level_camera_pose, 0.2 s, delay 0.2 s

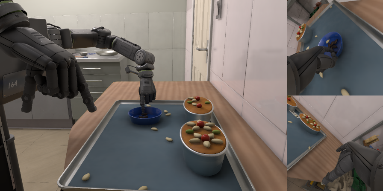R -129 107 322, 0 100 0, 100 0 -7, 61, tips 12 -11 103, 13 89 104, 5 36 62, -8 33 55, -18 33 50. L -4 313 925, -2 98 19, -10 -19 98, 0, tips 27 -65 79, 24 -92 102, 4 -33 54, -8 -32 49, -19 -32 46. Base. Camera 1273, -1 28 96, 100 2 0
R468527331500600500600500493061t500500500i500500500m500500500r500500500l500500500 L499578481498598519490481598000t500500500i500500500m500500500r500500500l500500500 B500500500

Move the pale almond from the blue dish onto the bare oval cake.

Rt500501500i500499500 L499576480498598520490480597000i501501501
